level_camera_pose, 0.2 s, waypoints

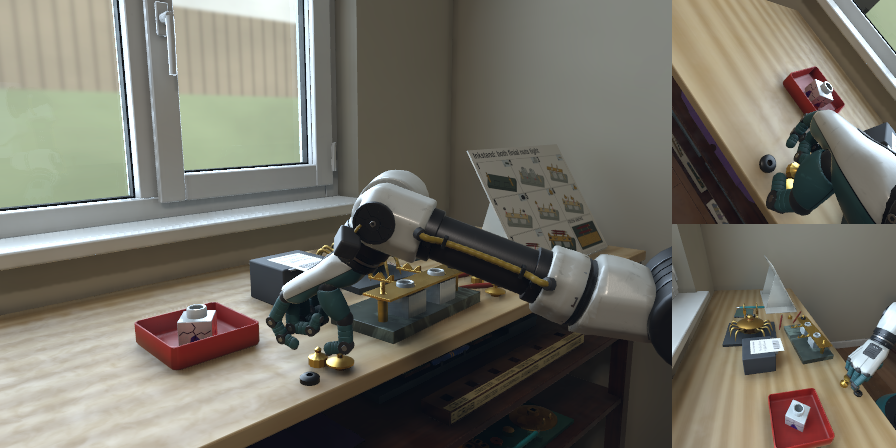R -36 281 637, 0 100 0, -92 0 40, 21, tips 17 21 107, 17 72 108, 6 43 74, -10 40 66, -21 39 59. Base. Camera 317, 0 18 98, 100 2 0
R491570409500600500408500540021t500500500i500500500m500500500r500500500l500500500 B500500500

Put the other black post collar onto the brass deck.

R490576409500600500410500544021t500499500i500500499
